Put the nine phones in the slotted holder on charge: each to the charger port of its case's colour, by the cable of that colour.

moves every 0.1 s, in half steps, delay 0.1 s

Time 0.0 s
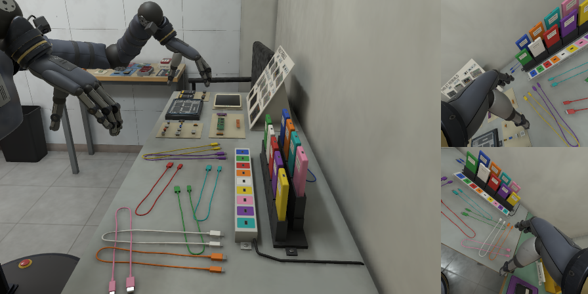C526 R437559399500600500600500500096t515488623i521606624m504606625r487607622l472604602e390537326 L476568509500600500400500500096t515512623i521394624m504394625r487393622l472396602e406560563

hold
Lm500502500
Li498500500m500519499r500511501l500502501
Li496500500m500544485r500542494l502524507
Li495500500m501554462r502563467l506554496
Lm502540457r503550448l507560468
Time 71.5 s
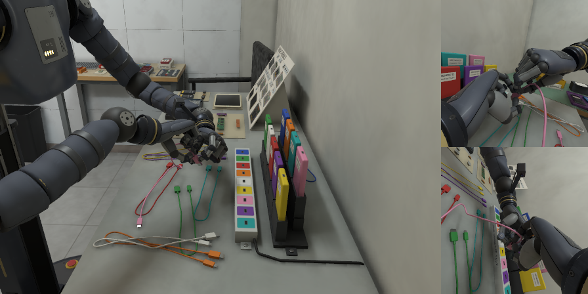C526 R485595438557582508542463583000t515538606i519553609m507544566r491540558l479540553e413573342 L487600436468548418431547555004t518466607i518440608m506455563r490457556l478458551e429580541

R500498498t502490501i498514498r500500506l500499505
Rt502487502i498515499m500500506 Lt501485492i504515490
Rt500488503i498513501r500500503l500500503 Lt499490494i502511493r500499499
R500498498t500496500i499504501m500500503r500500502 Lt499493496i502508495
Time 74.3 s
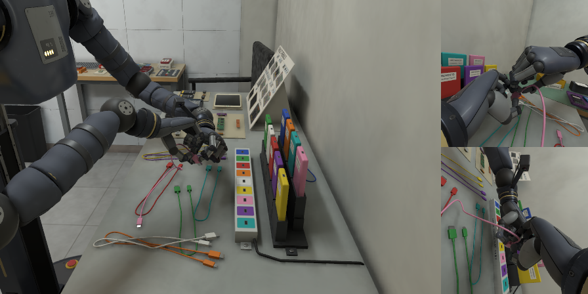C526 R485595438556583496550470581000t517536607i519553609m507543575r491540566l478539560e416576347 L487600436468548418431547555005t517467606i519440607m506455563r490457555l478458551e429580541

Rt501509494i502491494m500500498r499500499l501500498
Rt502518488i504483487m500500497r500500497
Rt503524484i505478483m500500497r500500497l501500497 L500500500
Rm500500497r500500497
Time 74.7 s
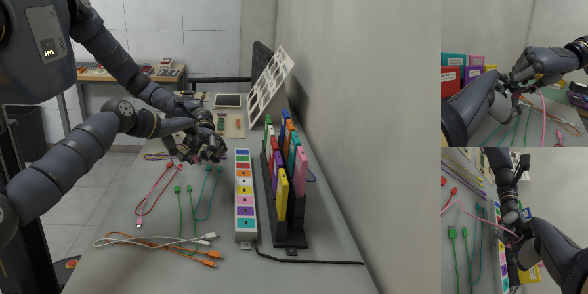C526 R485595438556583496550470581000t517537606i519552608m507544572r490540563l479539558e416576347 L486600436468548418431547555005t517467607i519440607m506455563r490457555l478458551e429580541

R500500500t504523484i506478482m500500497r500500497l501500497 Lt502493497r500500501
Rt504524483i506477481m500500497r500500497 Lt501496498i500504498r500500501
Rm500500497r500500497l500500498 L500498500t500501500i500499500r500500499
Ri506477480m500500497r500500497l500500498 L500496502t500502500i500498500r500500499
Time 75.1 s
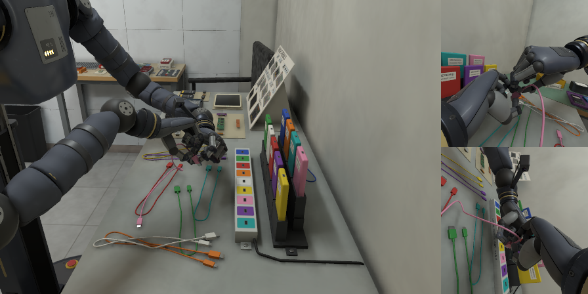C526 R486595438556583496550470581000t517537606i519552609m507544568r491540560l479539555e416576347 L486600436468548418431547555005t517468607i518440608m506455563r490457556l478458551e429580541

L502496506t500503501i500497500
Rt504525482m500500497r499501498l500501498 L511496518t500504501i500496500
L521492533t499509499i499491500m500501503r500502502l500501502e509488516
R514500496 L528486547t499515501i498484501m500501506r500501504l500501503e511482524
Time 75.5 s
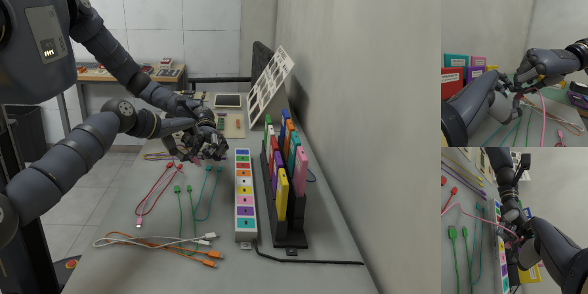C526 R485595438556583496550470581000t517537607i519551609m507544565r490540557l479540552e416576347 L489599440468548418431547555014t517473607i518434607m506456563r490457556l478458551e429579543

R536500489i506477479m500501498r500502499l500501499 L532482555t497517509i497479513r500502507l501503504
R555500482502510506500 L534480559506502496500t498515513m500500506r500500505l501502505
R563502480509526516500 L532478561516504491500t498509510m500500506r500500502l500500503
R565502482515540524500 L524476567530506485500t498504504i500498502r500500502l500500503
